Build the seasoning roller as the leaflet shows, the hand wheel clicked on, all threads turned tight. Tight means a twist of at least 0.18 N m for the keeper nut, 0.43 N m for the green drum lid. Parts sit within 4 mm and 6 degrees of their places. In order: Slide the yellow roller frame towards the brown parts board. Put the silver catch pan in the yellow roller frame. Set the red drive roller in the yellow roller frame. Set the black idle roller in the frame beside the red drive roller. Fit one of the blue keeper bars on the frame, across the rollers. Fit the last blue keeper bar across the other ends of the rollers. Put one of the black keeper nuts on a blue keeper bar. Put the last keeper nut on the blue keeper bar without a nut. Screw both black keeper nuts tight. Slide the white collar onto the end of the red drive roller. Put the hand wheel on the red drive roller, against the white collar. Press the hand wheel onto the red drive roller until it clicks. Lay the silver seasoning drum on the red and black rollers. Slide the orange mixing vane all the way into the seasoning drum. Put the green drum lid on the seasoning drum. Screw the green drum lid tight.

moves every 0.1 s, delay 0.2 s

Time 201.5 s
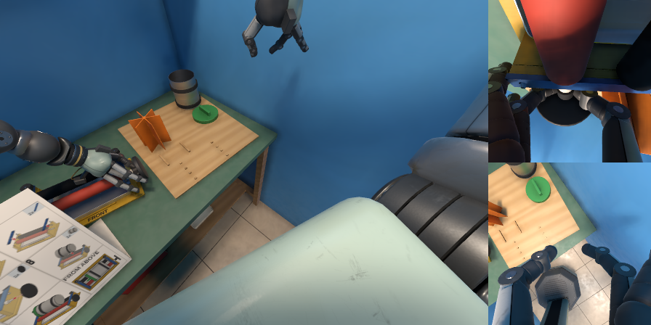C554 R516546376484588545594500533033t500474645i523602629m500524647r477602630e595492316 L407629339545584530445500584015t500512644i523423645m500479646r477422645e370552243 E473554

Lt500472484m500546470
Lt500490496m500518494
Lt500501500m500500501
hold
Lm500500499
Lt500500499
Lt500503500i500498499m500498499r500498499
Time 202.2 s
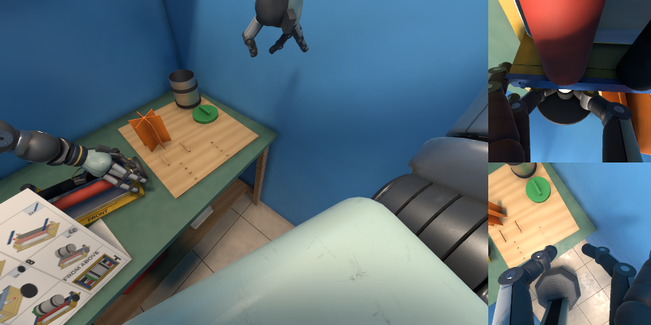C554 R516546376484588545594500533033t500474645i523602629m500524647r477602630e595492316 L407629339546584530445500584018t500513644i523423645m500477647r477422645e370552243 E473554

Lt500510500i500491496m500494500r500491495
Lt500517500i500482490m500491500r500483491
Lt500513500i500483490m500494500r500483490
Lt500507500i500487491m500498500r500488492
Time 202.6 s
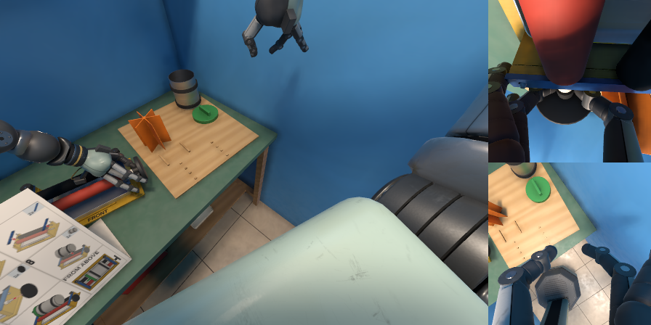C554 R516546376484588545594500533033t500474645i523602629m500524647r477602630e595492316 L407629339546584530445500584024t500517644i523420644m500475646r477420644e370552243 E473554

Li500491493m500501500r500491493
Li500494495m500503500r500493494
Li500496496m500503500
Lm500503500
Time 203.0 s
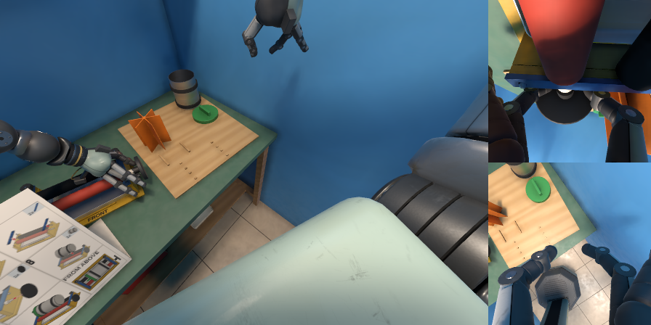C554 R516546376484588545594500533033t500474645i523602629m500524647r477602630e595492316 L407629339546584530445500584041t500528644i523402633m500469646r477403633e370552243 E473554

Li500498499
L499497498
L494487495
L488475491
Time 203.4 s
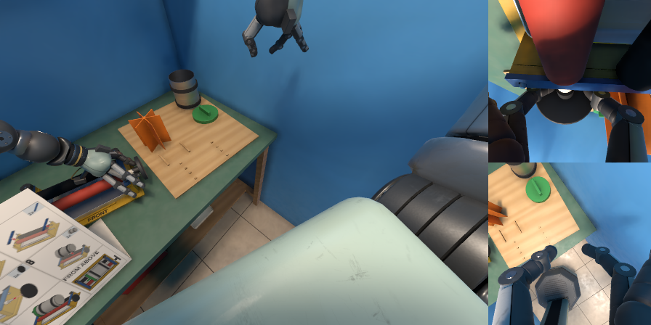C554 R516546376484588545594500533033t500474645i523602629m500524647r477602630e595492316 L407629339546584530445500584038t500528644i523398629m500473646r477398629e370552243 E473554

L485469489
L487472489e496485491
L492483493e499490496
L498494498e500494501
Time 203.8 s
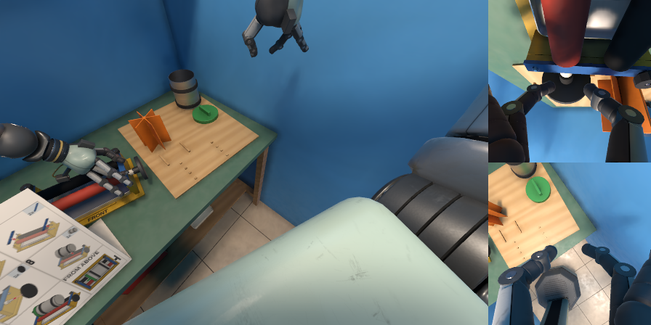C554 R516546376484588545594500533033t500474645i523602629m500524647r477602630e595492316 L402619336546584530445500583038t500528644i523397629m500473646r477398629e368548239 E473554

Le501498503
hold
L500499499
Lt500507503i500504503m500493502r500503503
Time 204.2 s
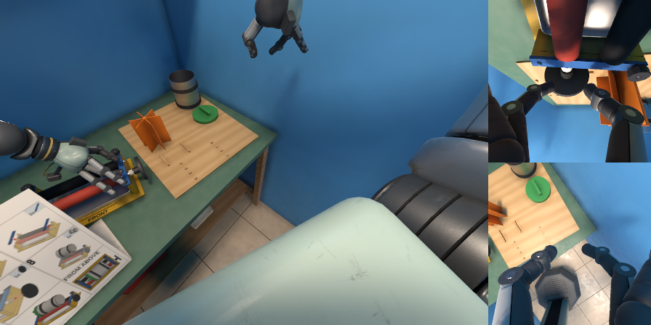C554 R516547376484588544594500533033t500474645i523602629m500524647r477602630e595492316 L401617335546584530445500584038t500528644i523397629m500473646r477398629e368545238 E473554

Lt500523505i500513510m500479504r500512510
Lt500538502i500522514m500463502r500522514
Lt500537499i500524513m500462498r500525514
Lt500530496i500518509r500518509
